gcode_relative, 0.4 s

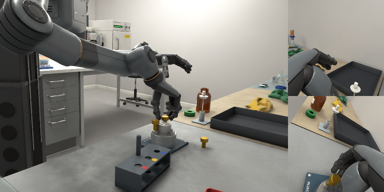R 448 -160 94, -1 1 -100, 91 41 -1, 27, tips 17 25 123, 25 68 124, 6 69 124, -13 40 67. L 541 151 216, 43 -64 -64, -90 -29 -32, 96, tips 17 13 122, 29 -106 123, 6 -107 125, -18 -107 121. Base. Camera 341 -971 337, 4 98 -21, 100 -3 4

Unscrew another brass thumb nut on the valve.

T1 G91 G1 X2.2 Y-0.1 Z0.3 A-0.1 B0.2 C-48.4 S27.3
